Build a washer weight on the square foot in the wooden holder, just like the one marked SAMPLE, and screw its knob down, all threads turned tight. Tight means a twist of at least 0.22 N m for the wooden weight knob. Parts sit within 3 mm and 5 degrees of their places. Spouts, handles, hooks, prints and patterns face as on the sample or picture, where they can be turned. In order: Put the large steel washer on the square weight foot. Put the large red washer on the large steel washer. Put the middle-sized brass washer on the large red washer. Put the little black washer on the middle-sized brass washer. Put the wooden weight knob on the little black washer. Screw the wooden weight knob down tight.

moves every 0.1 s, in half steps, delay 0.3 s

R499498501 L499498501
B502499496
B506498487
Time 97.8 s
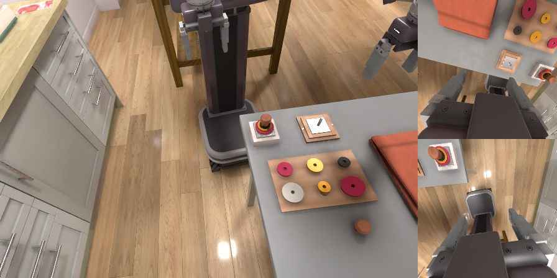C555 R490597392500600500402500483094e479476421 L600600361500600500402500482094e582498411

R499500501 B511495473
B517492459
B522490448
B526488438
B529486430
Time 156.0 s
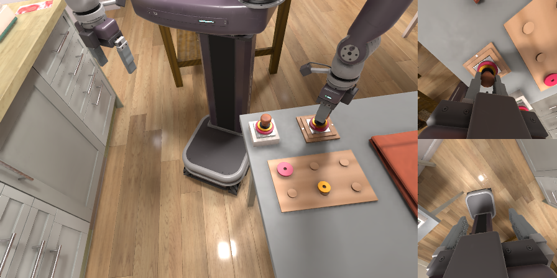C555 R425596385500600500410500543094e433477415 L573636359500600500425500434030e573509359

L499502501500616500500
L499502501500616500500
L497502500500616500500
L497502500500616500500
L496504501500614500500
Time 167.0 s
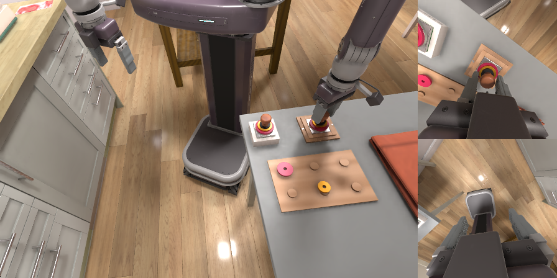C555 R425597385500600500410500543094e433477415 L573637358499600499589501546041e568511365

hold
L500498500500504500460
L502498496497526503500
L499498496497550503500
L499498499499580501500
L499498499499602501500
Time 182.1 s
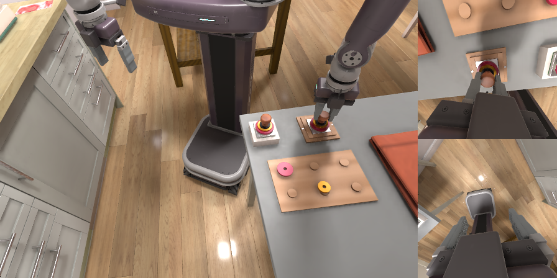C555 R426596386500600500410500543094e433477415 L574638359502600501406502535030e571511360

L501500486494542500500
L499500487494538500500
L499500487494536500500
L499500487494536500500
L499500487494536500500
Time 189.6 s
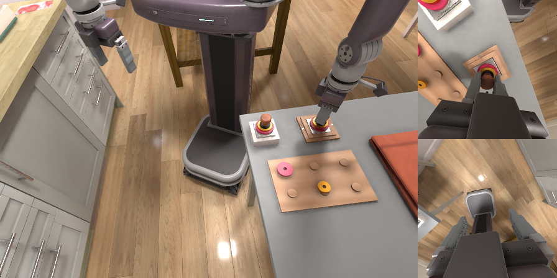C555 R425596386500600500410500543094e433477415 L573638359498600501557500582030e570511363

L499498501500500500500
hold
hold
hold
hold
hold
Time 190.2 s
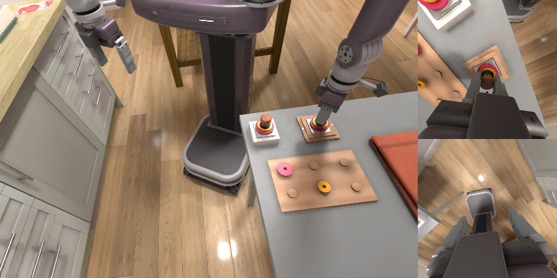C555 R425597385500600500410500543094e433477415 L573638359499600502556499583030e569511363

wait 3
L502498493492484500511
L503500489490464498500
L503500492496438498500
L500500497499420499500
L499498501500410500500
L497498500500408500500
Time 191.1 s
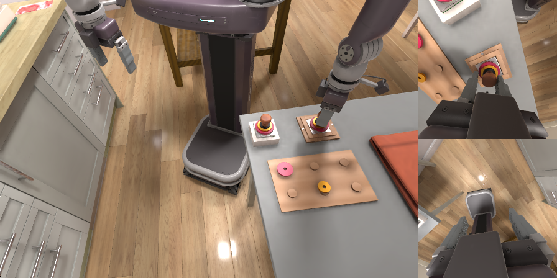C555 R425596385500600500410500543094e433477415 L574638357499600498546502589041e571511363

L497500500500408500500
L499500499499412499500
L499500499499426499500
L500498497499446499500
L501500499500470500500
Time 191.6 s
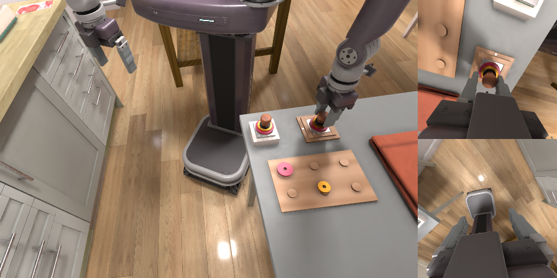C555 R425596385500600500410500543094e433477415 L574638357501600498471502596041e571511362

hold
hold
L501498499497516500460
L500498500497530500500
L506498492497536497500
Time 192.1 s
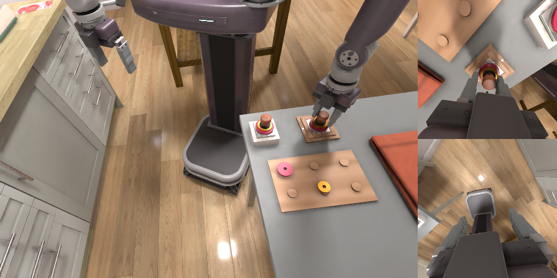C555 R425597385500600500410500543094e433477415 L574638357502600499435502576041e570511361

L506498492499538499500
L506498492497538497500
L506498492496538498500
L506498492496538498500
Re501500501 L506500492495538497500e506500497
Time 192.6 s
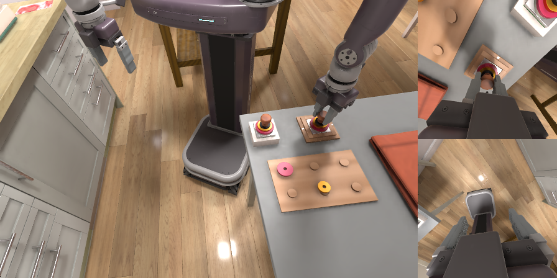C555 R425596385500600500410500543094e433477415 L573638358501600500454501589030e570511362

L505500490495538497500
L506498489496538498500
L506498489496538498500
L505500490493538498500
L505500490492538497500
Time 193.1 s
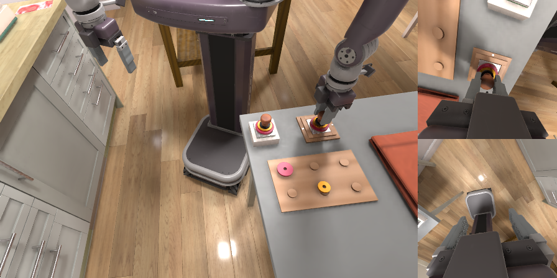C555 R425596386500600500410500543094e433477415 L573638358500600499485501599030e571511362

L506500489495538497500
L505500488493538498500
L505500488493538498500
L505500488493538498500
L505500488490538498500
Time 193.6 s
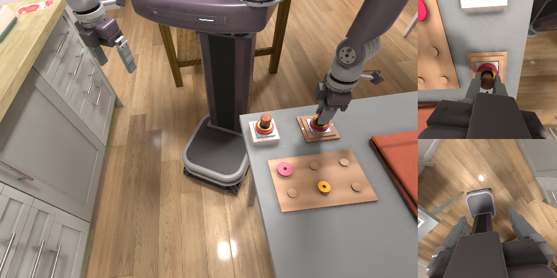C555 R425596386500600500410500543094e433477415 L573638359499600500517500598030e570511363

L503500489490538498500
L504500486493536498500
L504500486493524498500
hold
hold
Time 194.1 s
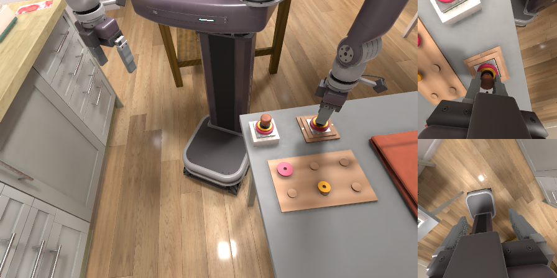C555 R425596386500600500410500543094e433477415 L573638359499600500548500588030e570511363

hold
L499500499500500500500
hold
hold
hold
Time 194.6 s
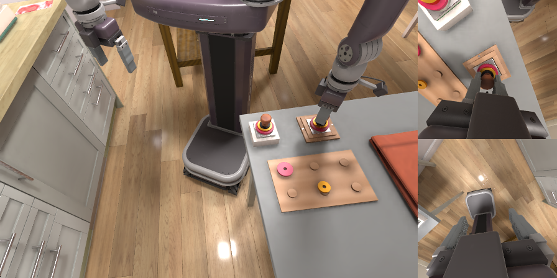C555 R425596386500600500410500543094e433477415 L573638359498600501557500582030e570511363

L499498501500500500500
hold
hold
hold
hold
